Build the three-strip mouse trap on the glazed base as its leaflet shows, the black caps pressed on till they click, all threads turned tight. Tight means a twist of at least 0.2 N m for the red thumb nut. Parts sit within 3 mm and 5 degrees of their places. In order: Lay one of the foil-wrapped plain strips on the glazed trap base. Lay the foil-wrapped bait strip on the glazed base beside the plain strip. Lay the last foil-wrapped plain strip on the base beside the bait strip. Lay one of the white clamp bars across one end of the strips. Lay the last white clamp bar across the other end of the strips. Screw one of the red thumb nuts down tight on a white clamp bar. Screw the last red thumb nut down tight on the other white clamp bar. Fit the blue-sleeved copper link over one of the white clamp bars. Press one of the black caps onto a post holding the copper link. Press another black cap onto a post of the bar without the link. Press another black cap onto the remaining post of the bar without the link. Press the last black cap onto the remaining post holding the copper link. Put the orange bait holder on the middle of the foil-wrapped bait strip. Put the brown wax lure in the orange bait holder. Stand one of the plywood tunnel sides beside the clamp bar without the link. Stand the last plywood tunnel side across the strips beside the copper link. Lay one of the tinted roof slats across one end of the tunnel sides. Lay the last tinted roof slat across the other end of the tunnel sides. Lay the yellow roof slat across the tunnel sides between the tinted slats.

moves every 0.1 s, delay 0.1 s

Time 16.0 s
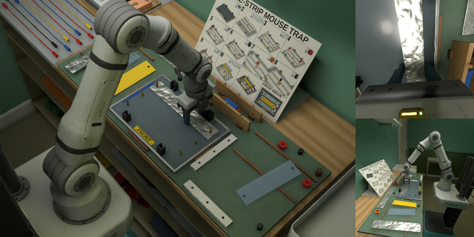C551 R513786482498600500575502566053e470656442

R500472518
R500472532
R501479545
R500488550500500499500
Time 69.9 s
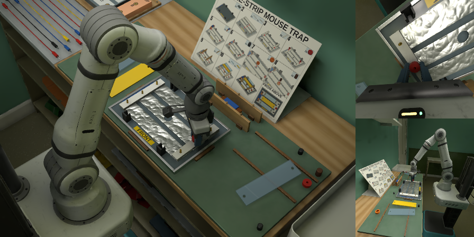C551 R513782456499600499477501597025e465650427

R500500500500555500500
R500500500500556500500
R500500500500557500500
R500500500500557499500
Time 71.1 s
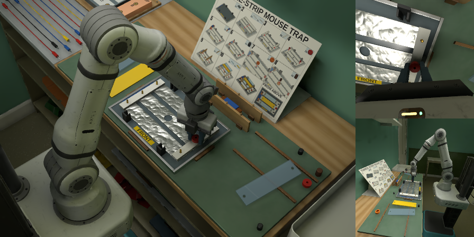C551 R513782456499600500582500442025e465650427

R500500500500557500500
R500500499500557500500
R500500499500557500500
R500500499499557500500
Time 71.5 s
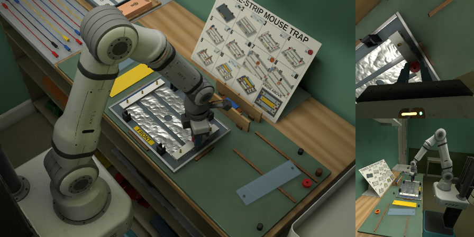C551 R513782456499600500513500401025e466650427

R500500499499557500500
R500500499500557500500
R500500499500557500500
R500500499499557500500
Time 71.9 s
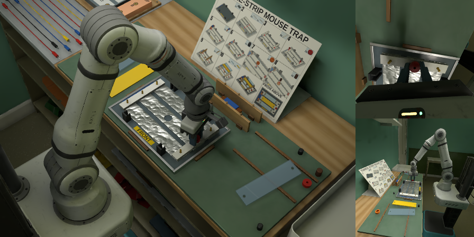C551 R513782456499600500436499423025e466650427

R500500500499557500500
R500500500499557500500
R500500500500557500500
R500500500500557500500
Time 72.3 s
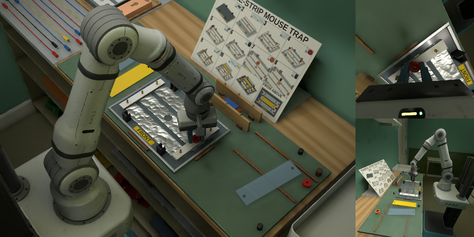C551 R513782456499600499400499494025e466650427

R500500500500557500500
R500500500500553500500
R500500500500534500500
R500500500500514500500
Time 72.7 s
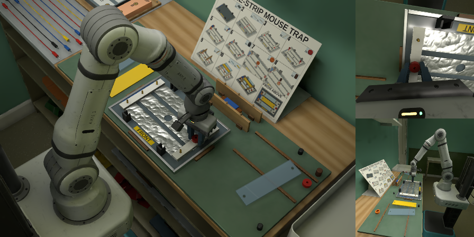C551 R513782456499600500424499565025e466650427

hold
hold
R500500500500500500510
R500500500500500500507
hold
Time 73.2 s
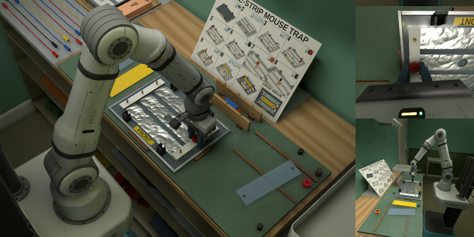C551 R513782456499600500428499569025e466650427

hold
R500500499500496500500
R500500499500477500500
R500500500500456500500
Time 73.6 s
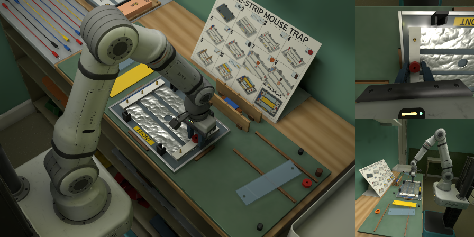C551 R513782456499600500427499568032e466650427

R500500500500445500500
R500500500500443500500
R499499500500443500500
R499499500500443500500
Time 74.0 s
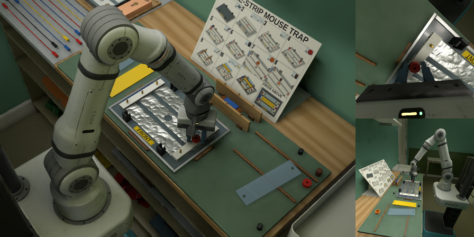C551 R513782456499600499400499504032e466650427

R500500500500443500500
R500500500500443500500
R500500500500443500500
R500499500500443500500
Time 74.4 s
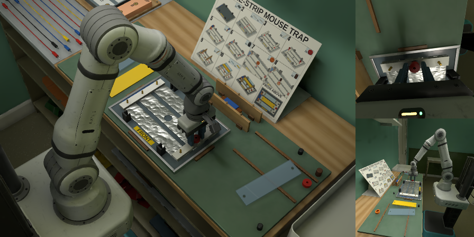C551 R513782456500600499429499429032e465650427

R500499500500443501500
R500500500500443501500
R500500500500444500500
R500500500500444500500
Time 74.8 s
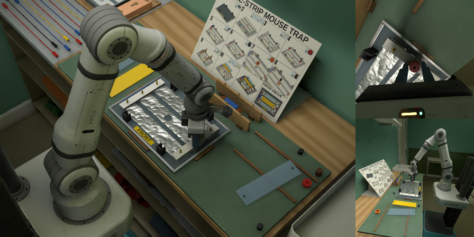C551 R513782456499600499504499400032e466650427

R500499500500443500500
R500500500500443500500
R500500500500443500500
R500500500500443500500
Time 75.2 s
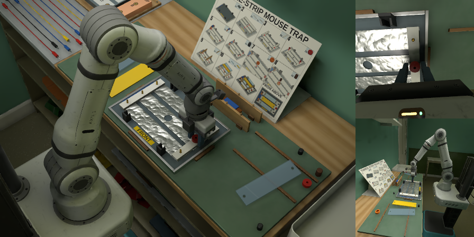C551 R513782456499600499575500434032e465650427

R500499500500443500500
R500499500500443500500
R500500500500443500500
R500500500500443500500
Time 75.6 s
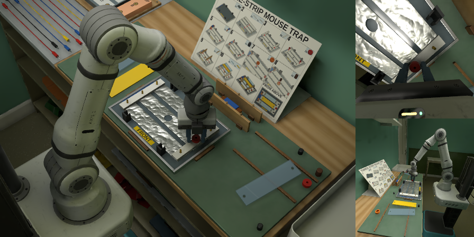C551 R513782456499600500599501511032e465650427

R500500500500443500500
R500499499500443500500
R500500500500443500500
R500500500500443500500
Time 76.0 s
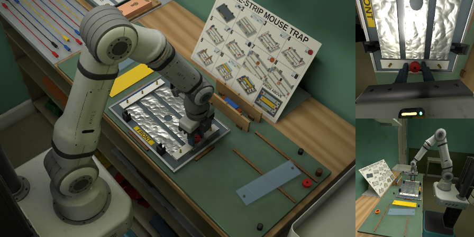C551 R513782456499600499560501580032e465650427

R500500500500443500500
R500499500500447501500
R500499500500466501500
R500500500500487500500
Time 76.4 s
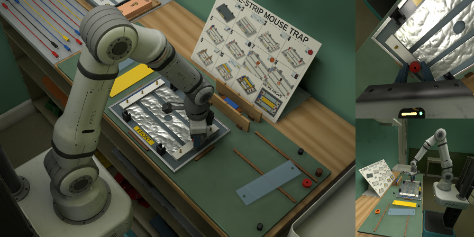C551 R513782456499600499483501599032e465650427

hold
R499500500500500500480
hold
R500500500
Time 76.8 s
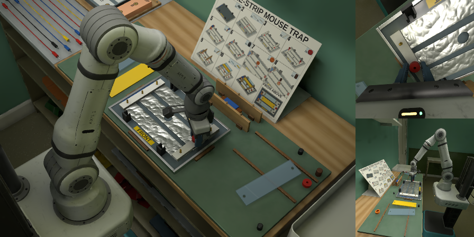C551 R513782456499600499472501596030e465650427

hold
R500500500500504500500
R500500500500523500500
R500500500500544500500
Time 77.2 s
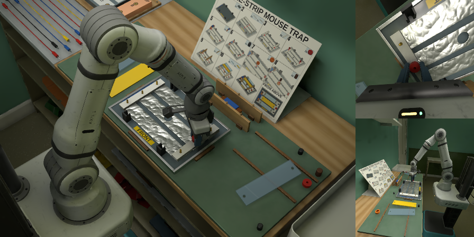C551 R513782456499600499474501596026e465650427

R500500500500555500500
R500500500500557499500
R500500499500557499500
R500500499500557500500
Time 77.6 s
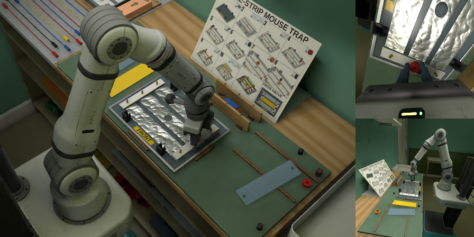C551 R513782456499600500543501590026e465650427

R500500499500557500500
R500500499500557500500
R500500499500557500500
R500500499500557500500
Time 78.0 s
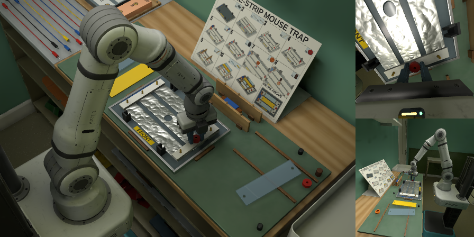C551 R513782456499600500595501530026e465650427

R500500499500557500500
R500500499499557500500
R500500499499557500500
R499500499500557500500
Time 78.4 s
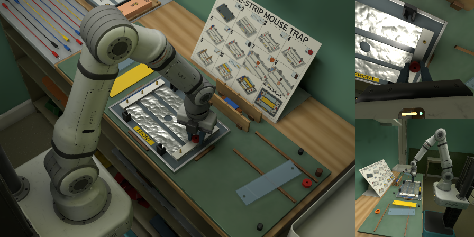C551 R513782456499600500587500451026e465650427

R499500499500557500500
R499500499500557500500
R499500499500557500500
R499500500500557500500
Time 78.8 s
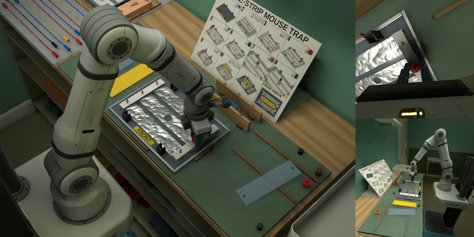C551 R513782456500600500523500403026e465650427

R499500500500557500500
R499500500500557500500
R499500500500557500500
R499500500500557500500
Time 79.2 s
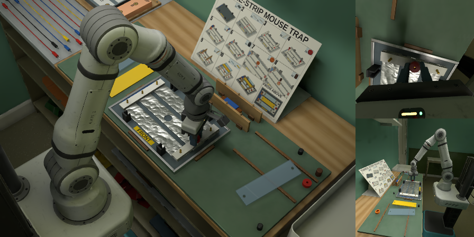C551 R513782456500600500444500417026e465650427

R499500500500557500500
R499500500500557500500
R500500500500557500500
R500500500500557500500
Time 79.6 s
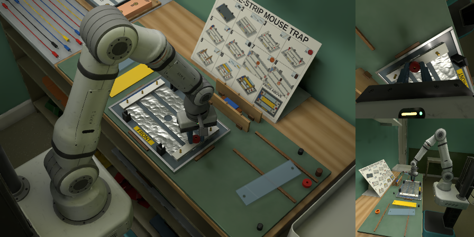C551 R513782456500600500401500484026e465650427

R500500500500557500500
R500500500500553500500
R500500500500534500500
hold
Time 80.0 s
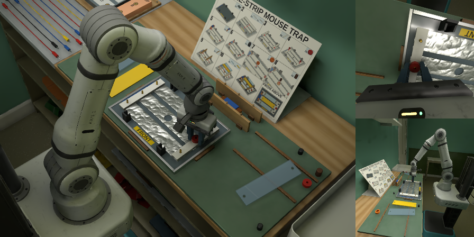C551 R513782456500600500420500560026e465650427

R500500500500502500500
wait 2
R500500500500500500510
R500500500500500500507
hold
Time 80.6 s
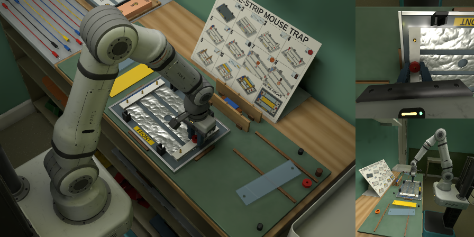C551 R513782456500600499428500569026e465650427

hold
R500500500500496500500
R500500500500477500500
R500500500500457500500
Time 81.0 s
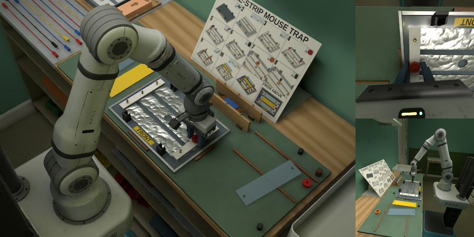C551 R513782456500600499426500568033e465650427

R500500500500446500500
R500500500500443501500
R500500500500443501500
R500500500500443500500
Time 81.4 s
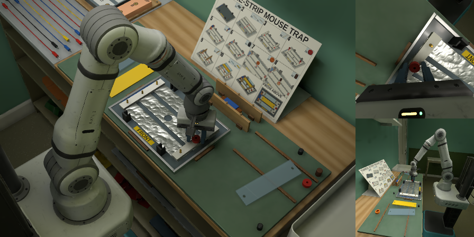C551 R513782456499600499400499504033e466650427

R500500500500443500500
R500499500500443500500
R500500500500443500500
R500500500500443500500
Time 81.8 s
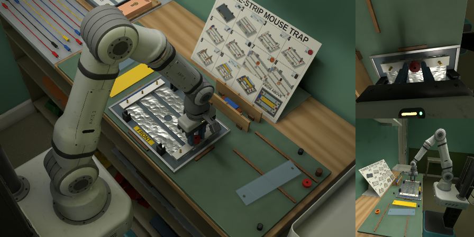C551 R513782456499600499429499430033e466650427

R500500500500443500500
R500499500500443501500
R500500499500443501500
R500500500500443500500
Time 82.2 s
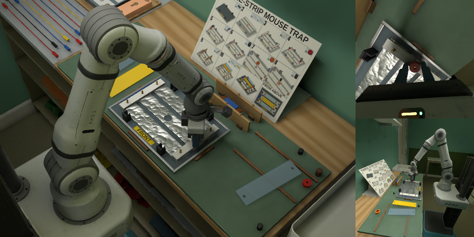C551 R513782456499600499503499400033e466650427

R500500500500443500500
R499499500500443500500
R500500500500443500500
R500500500500443500500
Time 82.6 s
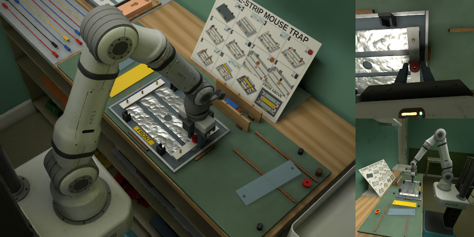C551 R513782456499600499576500435033e466650427

R500500500500443500500
R500500500500443500500
R500500500500443500500
R500500500500443500500
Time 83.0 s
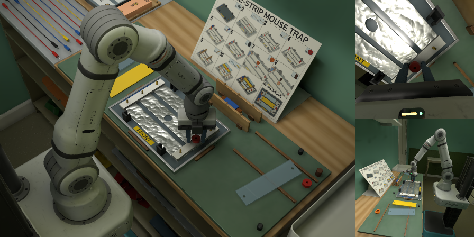C551 R513782456500600499599501511033e466650427

R500499500500443500500
R500499500500443500500
R500500500500443500500
R500500500500443501500
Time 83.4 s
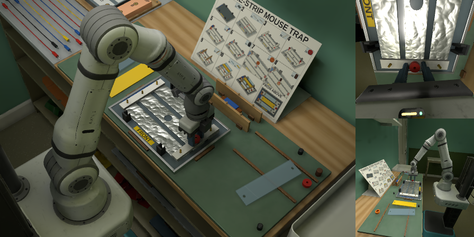C551 R513782456500600499559501580033e465650427

R500500499500443501500
R500500499500447500500
R499500500500466500500
R500500500500487500500
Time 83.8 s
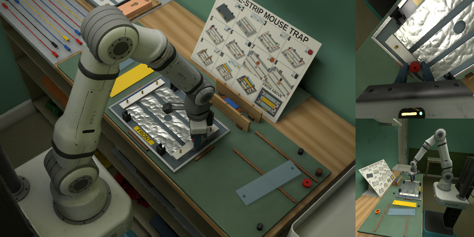C551 R513782456499600499483501599033e466650427

R500500500
R500500500501500500480
hold
R500499500500500500500
